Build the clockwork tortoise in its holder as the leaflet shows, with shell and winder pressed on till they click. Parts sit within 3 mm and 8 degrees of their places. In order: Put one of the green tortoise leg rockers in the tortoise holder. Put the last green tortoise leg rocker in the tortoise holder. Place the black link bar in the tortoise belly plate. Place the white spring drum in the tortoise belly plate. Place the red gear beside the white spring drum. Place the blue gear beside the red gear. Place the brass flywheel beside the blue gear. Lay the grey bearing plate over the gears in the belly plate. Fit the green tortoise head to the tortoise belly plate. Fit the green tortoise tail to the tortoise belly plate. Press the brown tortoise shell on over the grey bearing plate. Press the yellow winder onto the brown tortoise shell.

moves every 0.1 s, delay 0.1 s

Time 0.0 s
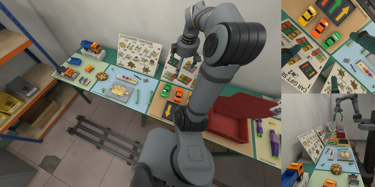C560 R559626366511599504456508411128e550541305 E523560

hold
B500502500
B500507500
B500515500
B500523500
B501530500
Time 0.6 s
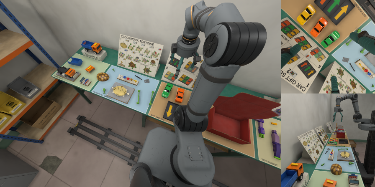C560 R559626366511599504456508411128e549542306 E523560

B501537500
B500543500
B500549500
B501554500
B501559499
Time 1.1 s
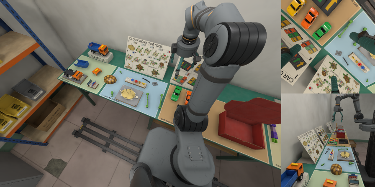C560 R559626366511599504456508411128e552542305 E523560

B500563499
B500567500
B501570500
B501571500
B501572500
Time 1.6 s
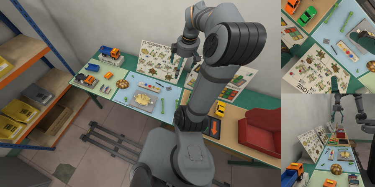C560 R559626366511599504456508411128e550541305 E523560

B501573500
B500573500
B500571500
B501569499
B501567499
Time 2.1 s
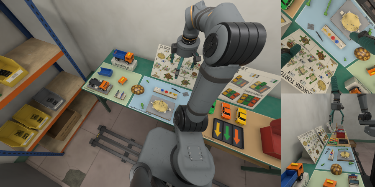C560 R559626366511599504456508411128e550541306 E523560

B500564500
B500559500
B501554500
B501549500
B500543500
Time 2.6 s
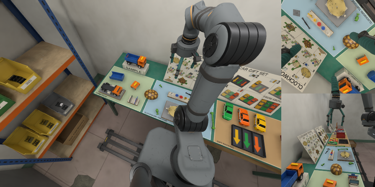C560 R559626366511599504456508411128e550541305 E523560

B500536500
B500530500
B500523500
B501515500
B500507500
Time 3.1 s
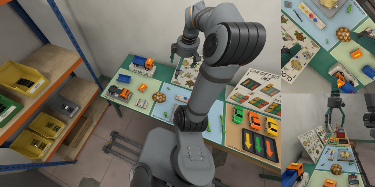C560 R559626366511599504456508411128e551541305 E523560

hold
hold
hold
hold
hold
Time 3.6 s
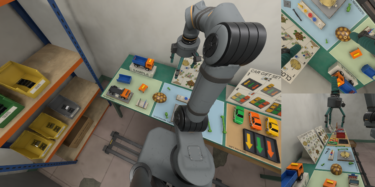C560 R559626366511599504456508411128e550541305 E523560

hold
hold
hold
hold
hold
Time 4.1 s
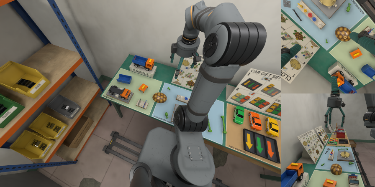C560 R559626366511599504456508411128e550541305 E523560

R502501499500503501500
R505502498500507503500
R509504497500511504500
R512505495501516506500e516500497
R515506494501521508500e522499496
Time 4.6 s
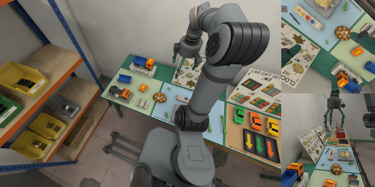C560 R562628365507600503445506417128e552542306 E523560

R518506493501525509500e524499495
R520507492501529511500e526499494
R523506491501534512500e529500491
R526505490500538514500e532500489
R529504490500541515500e534500486
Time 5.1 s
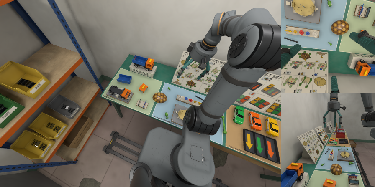C560 R574631360487599506407490465128e568541301 E523560

R531503490500544516500e535499482
R534501489499547516500e535499478
R537500487499549518500e534499475
R540498486499551519500e533499471
R543496485499553520500e531499468
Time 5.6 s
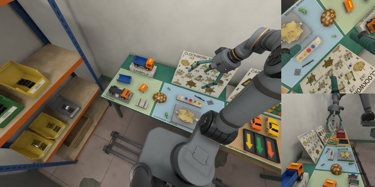C560 R593632354470592525422461549128e586541289 E523560

R546495483499553521500e528499465
R549495481499553522500e526499463
R551494478499553522500e522499462
R551494474500552523500e517499461
R551494470501551523500e514499461
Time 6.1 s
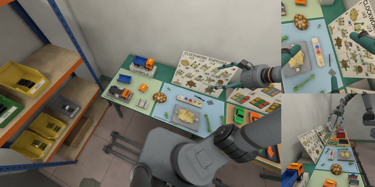C560 R619629343474580554517449584128e599540270 E523560

R550494467501548523500e511499461
R548495464502546522500e507500463
R545496462503543521500e504500465
R541496462504540519500e501499467
R536497462504536518500e500499471
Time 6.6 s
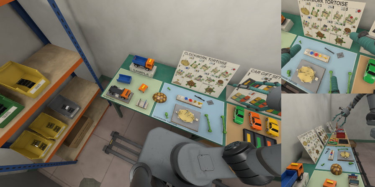C560 R644627323497570571589470534128e603540251 E523560

R531499464504532516500e498500474
R527500467504528514500e497500478
R522500471504523511500e497500482
R516500475503518509500e497499485
R511500481502513507500e497499489
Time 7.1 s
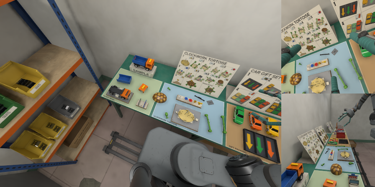C560 R656627307514566574599492488128e603540241 E523560

R507500488502509504500
R504500495
R501500499500501500500
hold
hold
R500502500
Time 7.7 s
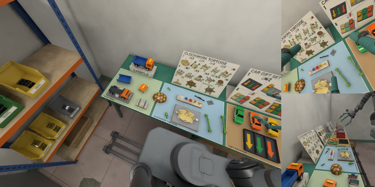C560 R659626303519565573597498477128e602540238 E523560

R500507500e500508499
R500515500e499516499
R500522500e500521500
R500527500e504522502
R500526500e504522501
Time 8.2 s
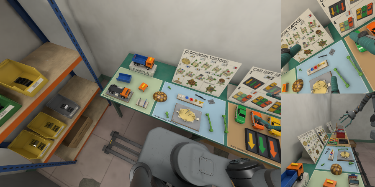C560 R659627303519565573597498477128e602540238 E523560

R500522500e501521500
R500520500e499520500
R500520500e499521500
R500520500e499521500
R500520500e499521500
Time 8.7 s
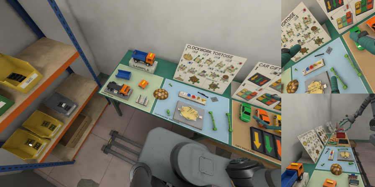C560 R659628303519565573597498477128e603541238 E523560

R500516500e496520499
R500509500e496514498
hold
hold
hold
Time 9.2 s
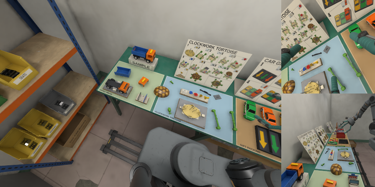C560 R659626303519565573597498477128e602540237 E523560

hold
hold
E490498
E465495
E431489
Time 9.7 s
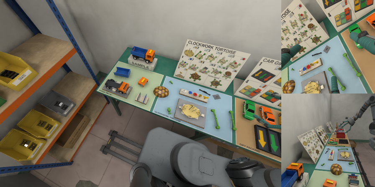C560 R656627310516565574598498481128e601540242 E520560

E403485
E389483
E395484
E421488
hold
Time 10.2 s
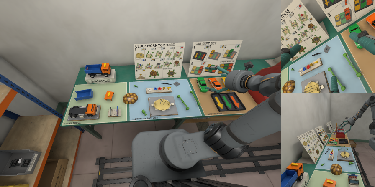C555 R603628372480565573596498528128e586541287 E493555

hold
hold
hold
hold
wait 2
R500502500499498500460
